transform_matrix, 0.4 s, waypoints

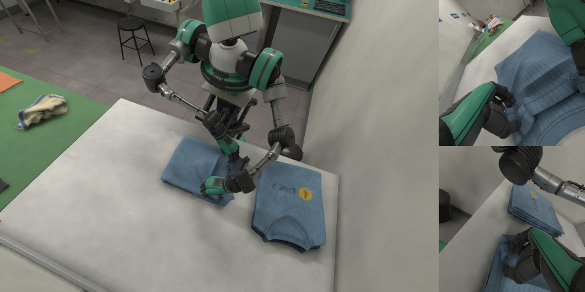R 359 218 43, -2 -6 -100, -4 100 -5, 35, tips 15 23 124, 21 72 126, 4 72 126, -13 70 122, -28 72 109. L 556 266 44, 0 1 -100, -23 97 1, 36, tips 14 -21 124, 22 -72 126, 4 -73 126, -13 -70 122, -28 -71 110. Base. Camera 873 418 856, -53 -26 -81, -53 84 7
right matrix: -0.999 -0.036 -0.019 0.359 -0.035 0.998 -0.056 0.218 0.021 -0.055 -0.998 0.043; gripper: 0.035; thumb: 0.015 0.023 0.124; index: 0.021 0.072 0.126; middle: 0.004 0.072 0.126; ring: -0.013 0.070 0.122; little: -0.028 0.072 0.109
left matrix: -0.974 -0.227 -0.001 0.556 -0.227 0.974 0.013 0.266 -0.002 0.013 -1.000 0.044; gripper: 0.036; thumb: 0.014 -0.021 0.124; index: 0.022 -0.072 0.126; middle: 0.004 -0.073 0.126; ring: -0.013 -0.070 0.122; little: -0.028 -0.071 0.110
base: 0.000 0.000 0.000

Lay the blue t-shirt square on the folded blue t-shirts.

right matrix: -0.989 0.138 -0.057 0.360 0.145 0.979 -0.146 0.209 0.036 -0.153 -0.988 0.085; gripper: 0.031; thumb: 0.015 0.024 0.124; index: 0.021 0.070 0.125; middle: 0.004 0.070 0.126
left matrix: -0.975 -0.224 0.002 0.559 -0.224 0.975 0.004 0.259 -0.002 0.003 -1.000 0.083; gripper: 0.019; thumb: 0.016 -0.031 0.123; index: 0.021 -0.067 0.125; middle: 0.004 -0.069 0.125; ring: -0.013 -0.066 0.122; little: -0.028 -0.068 0.110
